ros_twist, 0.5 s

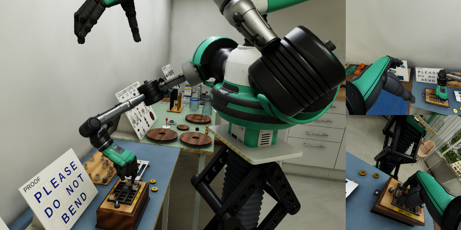R 376 -120 111, -12 1 -99, -84 54 10, 12, tips 15 29 124, 15 66 126, 7 46 65, -10 42 58, -22 42 52. L 453 84 596, 0 -35 -94, -100 0 0, 96, tips 15 12 123, 21 -106 124, 4 -106 125, -13 -107 122, -28 -104 102. Base. Camera 524 677 611, -34 -89 -31, -94 34 6

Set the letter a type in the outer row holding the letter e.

right_twist: {linear: {x: 0.036, y: -0.159, z: 0.030}, angular: {x: -0.05, y: -0.08, z: -0.52}}
right_gripper: {position: 0.010}
right_thumb: {thumb_x: 0.000, thumb_y: 0.000, thumb_z: 0.000}
right_index: {index_x: 0.001, index_y: -0.002, index_z: -0.001}
right_middle: {middle_x: 0.000, middle_y: -0.005, middle_z: 0.013}
right_ring: {ring_x: 0.000, ring_y: -0.007, ring_z: 0.010}
right_little: {little_x: 0.002, little_y: -0.006, little_z: 0.009}
left_twist: {linear: {x: 0.000, y: 0.000, z: 0.000}, angular: {x: 0.00, y: 0.00, z: 0.00}}
left_gripper: {position: 0.096}
left_thumb: {thumb_x: 0.000, thumb_y: 0.000, thumb_z: 0.000}
left_index: {index_x: 0.000, index_y: 0.000, index_z: 0.000}
left_middle: {middle_x: 0.000, middle_y: 0.000, middle_z: 0.000}
left_ring: {ring_x: 0.000, ring_y: 0.000, ring_z: 0.000}
left_little: {little_x: 0.000, little_y: 0.000, little_z: 0.000}
cmd_vel: {linear: {x: 0.000, y: 0.000}, angular: {z: 0.000}}
